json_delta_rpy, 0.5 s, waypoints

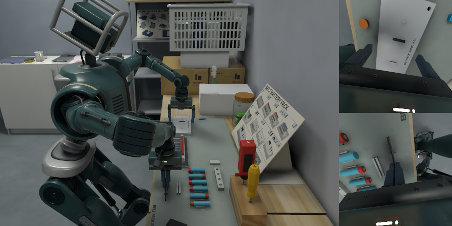R 308 -190 32, 1 -1 -100, -100 0 -1, 2. L 366 335 47, 0 0 -100, 100 -5 0, 110. Base. Camera 355 -1007 643, -4 92 -38, 100 3 -1

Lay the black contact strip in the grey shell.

{"right": {"position": {"x": -1.4, "y": 34.6, "z": 50.0}, "rotation": {"roll": 0.0, "pitch": -0.1, "yaw": 0.0}, "grip": 0.00}}
